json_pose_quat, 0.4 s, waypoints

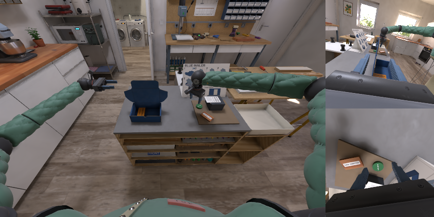R 780 -272 882, 13 -15 -98, 77 63 1, 67. L 813 324 1008, -4 -100 0, -100 4 0, 56. Base. Camera 145 -1 1430, 70 -2 -71, -3 -100 0
{"right": {"position": [0.780, -0.272, 0.882], "rotation": [0.094, 0.426, 0.899, -0.040], "gripper": 0.067}, "left": {"position": [0.813, 0.324, 1.008], "rotation": [0.510, 0.491, -0.509, 0.490], "gripper": 0.056}, "base": [0.000, 0.000, 0.000]}

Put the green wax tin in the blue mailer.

{"right": {"position": [0.808, -0.334, 0.879], "rotation": [0.089, 0.512, 0.853, -0.052]}, "left": {"position": [0.813, 0.323, 1.007]}, "base": [0.000, 0.000, 0.001]}
